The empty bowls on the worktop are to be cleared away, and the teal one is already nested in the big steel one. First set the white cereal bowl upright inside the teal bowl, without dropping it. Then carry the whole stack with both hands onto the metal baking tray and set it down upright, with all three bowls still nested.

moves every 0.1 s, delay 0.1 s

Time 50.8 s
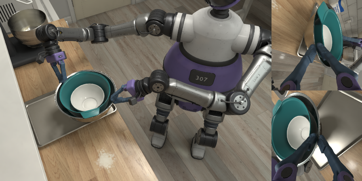C552 R420703428524578442429555544003e453703509 L475702404417555501446417515001e597693390

R500498522499501500500e506500517 L497498521
R500498511e503499510 L498498512
Re501500503 L499498506500501500500
R501498500 L499497502
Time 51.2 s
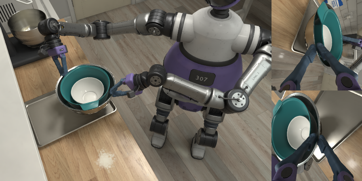C552 R420703434523578442429555545003e454703514 L474702409417555503446417516001e596692391

hold
L499498502
R501502500 L499502502
R501508499 L499507502
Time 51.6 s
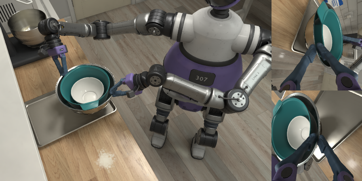C552 R420703434523578442429555545003e454703514 L474703409417555503446417516001e596693391

R502511499 L499509501
R502511500 L499510501
R502510500 L499510502
R501510499500499501500 L499509502
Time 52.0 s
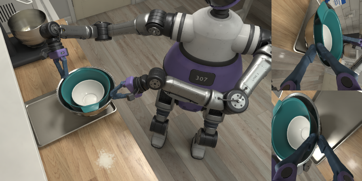C552 R420709434523578442429555545003e456706515 L474708409417555503446417516001e597695391

R501506499 L499505501
R502503499500499500510 L500504500500500500510
R502503499500499499509 L499504499500500499509
hold
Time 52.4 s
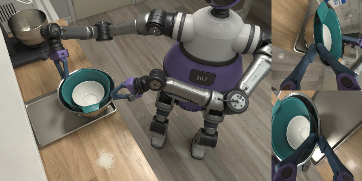C552 R420710434523578442429555544016e457707515 L474710410416555504447417516015e597696392

R500501499500500500500
hold
hold
hold
R498491507 L507496500
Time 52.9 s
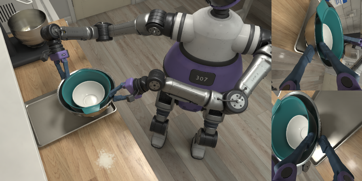C552 R420710434523578442429555544015e457707515 L474710410417555504446417516015e597696392

R495483515500501501500e498491506 L514491499500500500504
R492481523501504503500e500488515 L520487498
R490485529502508505504e505491521 L523484499500500500525
R492495530503511507500e511503519 L526482499
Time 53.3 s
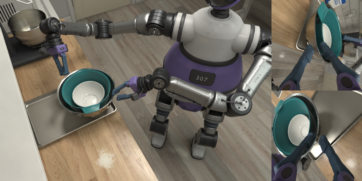C552 R417704442518579441429552548015e457703521 L481705409416555504446417516023e603696387

R495506526504513508506e516514516 L529481499500500500527
R500518518504514509500 L527483499
R505527511504515509509 L523485499500500500515
R507531507503515509500 L518488499
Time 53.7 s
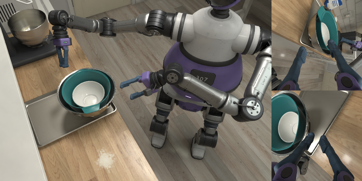C552 R416708452496583444435540564015e466712528 L493697409416555503447417516064e611694381

R508532504503514509509 L513492499
R509531504503513508500 L506496500
R508528504503512508500
R507522503502510506500
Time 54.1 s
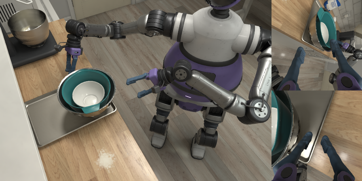C552 R420722454473583451446529579026e478720533 L497694409416555503446417516070e613693380

R505514502501507504500 L500500500
R502507501501504502500
R501503500
hold
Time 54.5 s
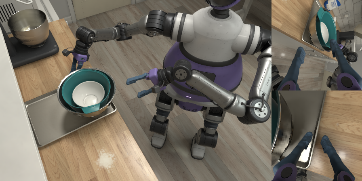C552 R421727455464582456452524584026e482722535 L497694409416555503446417516070e613693380

hold
R496506496
R493512492
R492515491
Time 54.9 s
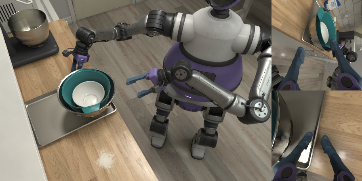C552 R420729453465582456452524584026e481723534 L498694409416555503447417516070e613693380

R493515491
R494513492
R495511494
R497507497
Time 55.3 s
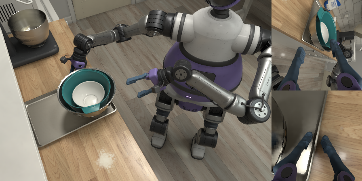C552 R417735450465582456452524584026e481723532 L497694409416555503446417516070e613693380

hold
hold
R501500500500501500474
hold
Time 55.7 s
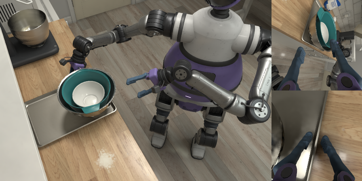C552 R417736449464582456452524584026e481723532 L497694409416555503446417516070e613693380

hold
hold
hold
hold
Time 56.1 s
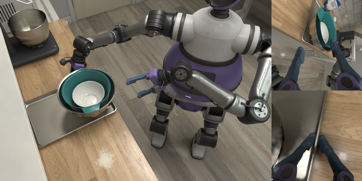C552 R417737449464582456452524584008e481724532 L497694409416555503446417516070e613693380

hold
hold
R496500506
R491500513
R486500522
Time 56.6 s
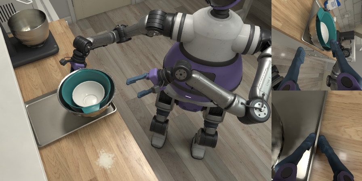C552 R416737450465582455452525584008e481724533 L497694409416555503447417516070e613693380

R482500528
R480500532
R480500533
R480500533
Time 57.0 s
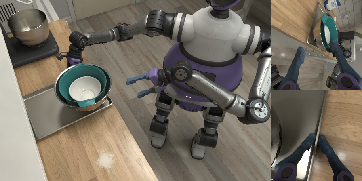C552 R409737461465582455452525584009e483722536 L497694409416555503447417516070e613693380

R479499533
R479499533
R479500533
R480499532
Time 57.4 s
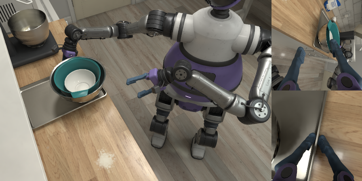C552 R401737474465582456452525584009e484721538 L497694409416555503447417516070e613693380

R481499532
R482500529
R485500525
R487500520
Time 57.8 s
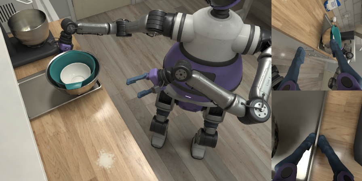C552 R393737487465582455452525584008e482718539 L497694409416555503447417516070e613693380

R490500516501501501518
R494500511
hold
hold
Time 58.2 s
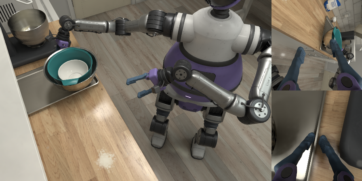C552 R390737491464582456452524584026e482717540 L497694409416555503446417516070e613693380

hold
hold
hold
R504489505
R510477512500500500507
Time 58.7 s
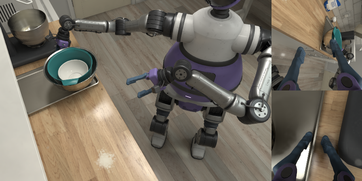C552 R390736492464582456452524585026e482717540 L497694409416555503446417516070e613693380

R516467518
R520461521500499499518
R522458521
R523457521500500500510
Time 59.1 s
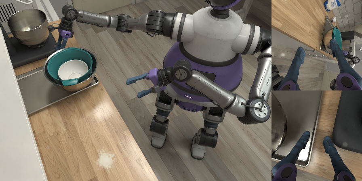C552 R398721500464582456452524584044e485713546 L497694409416555503447417516070e613693380

R523459521
R521462520500500499505
R516471515
R512479510e499496502
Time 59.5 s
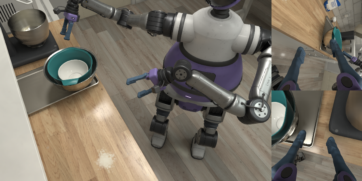C552 R407703509464582456452524585060e487709550 L497694409416555503447417516070e613693380

R506489505
hold
hold
hold
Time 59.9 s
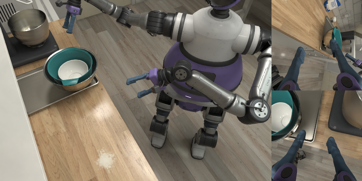C552 R410699511464582456452524584060e486708550 L497694409416555503446417516070e613693380

R500500500
hold
hold
hold
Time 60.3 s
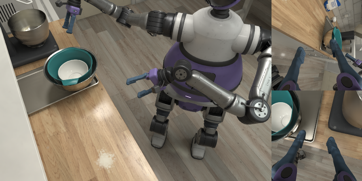C552 R410699511464583456452524584060e486708550 L497694409416555503446417516070e613693380

hold
hold
hold
hold
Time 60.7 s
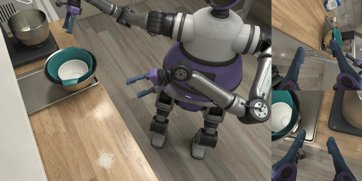C552 R410699511464583456452524584060e486708550 L497694409416555503446417516070e613693380

done
